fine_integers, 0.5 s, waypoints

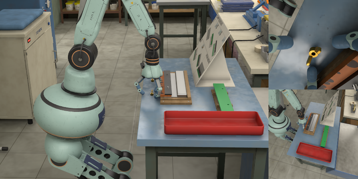R 270 -12 4, -2 -3 -100, 100 2 -3, 65, tips 0 -41 134, 35 19 135, -36 18 137. Base. Camera 306 -1723 758, -6 92 -39, 100 6 -2
26994,-1236,427,21957,22447,-578,6462,0,-4081,13444,3454,1911,13533,-3633,1824,13666,0,0,0

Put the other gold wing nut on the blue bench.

27292,-1265,793,21916,22591,-799,7212,0,-3667,13686,4275,2622,14207,-3602,2831,14020,15,12,3
